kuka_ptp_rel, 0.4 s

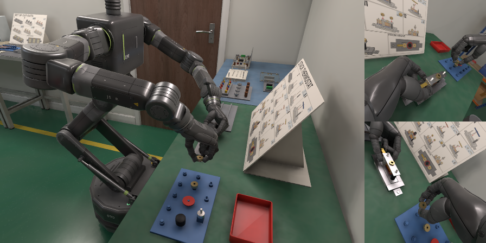R joints 105 73 -113 82 115 -45 -33, 524 -441 70, 0 0 -100, 85 53 0, 12, tips 15 32 124, 25 58 126, 6 59 125, -10 42 58, -21 41 53. L joints 66 -1 -83 60 91 -17 40, 513 -266 34, -32 -82 -47, -93 36 0, 6, tips 16 -32 125, 16 -61 125, 7 -44 65, -10 -42 57, -21 -41 52. Torso joints 255. Base. Camera 628 -962 491, -25 83 -50, 95 30 1

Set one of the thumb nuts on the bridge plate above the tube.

R: PTP_REL {A1 2.60, A2 -5.92, A3 0.49, A4 6.92, A5 3.92, A6 -3.30, A7 -3.85}
R: GRIP(0.0)
L: PTP_REL {A1 0.45, A2 0.14, A3 -0.31, A4 0.41, A5 -0.56, A6 0.10, A7 1.07}
L: GRIP(0.0)
SET_torso({t1 -1.9})
